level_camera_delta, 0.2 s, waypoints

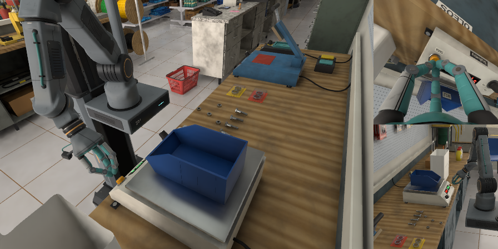R -258 503 436, 52 79 -32, 53 -1 85, 0, tips 0 -7 147, 6 4 147, -7 4 147. Camera 603, -3 61 79, 100 5 0

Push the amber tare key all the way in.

R501500500500500500500t500503498i494496496m505497497
